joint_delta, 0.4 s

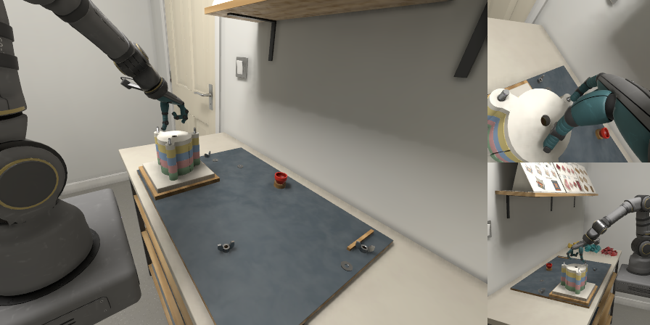R joints -34 2 15 118 -41 33 62, 381 288 198, 3 0 -100, 96 27 3, 42, tips 12 -1 102, 13 71 95, 6 36 62. Torso joints 570. Base. Camera 169 -379 409, 53 72 -45, 82 -57 5

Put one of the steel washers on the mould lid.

R539675441295483546516488t500509490i501492496m500501499 B500500500
